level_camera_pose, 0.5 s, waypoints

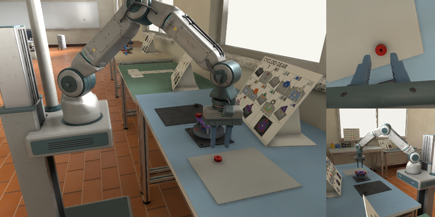R 176 371 651, 0 100 0, -100 0 0, 33. Base. Camera 441, 0 36 93, 100 1 0
R544593413500600500400500500033 B500500500

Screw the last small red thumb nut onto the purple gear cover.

R544605413500600500400500499037
